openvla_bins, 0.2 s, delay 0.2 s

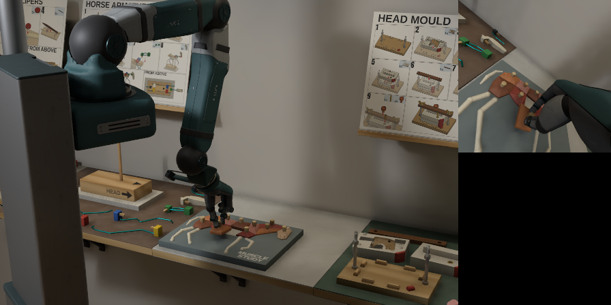R -26 182 1863, 1 95 31, 65 -25 72, 1, tips 15 35 124, 16 59 125, 6 44 69. Camera 820, -2 -95 -31

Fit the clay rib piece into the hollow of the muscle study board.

135 127 134 128 129 129 0 128 128 128 128 128 128 128 128 128
